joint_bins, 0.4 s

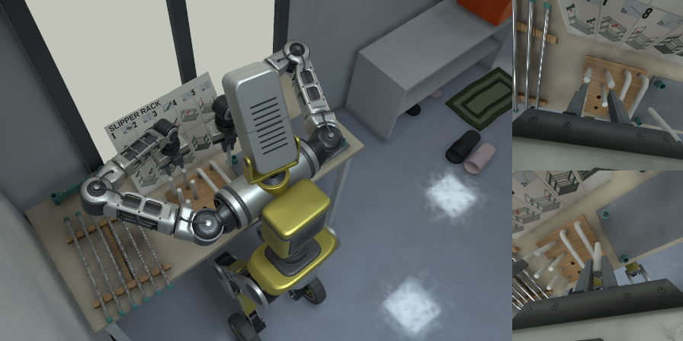R joints 108 25 -93 122 106 -85 113, 304 -41 228, 0 0 -100, -28 -96 0, 15. L joints 109 42 -105 120 101 -82 74, 368 136 195, 1 0 -100, -2 -100 0, 38. Torso joints 337. Base. Camera -480 482 1573, 41 -34 -85, -64 -77 0

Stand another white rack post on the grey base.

129 201 120 160 122 121 124 0 125 115 125 157 119 140 168 87 128 128 128 128
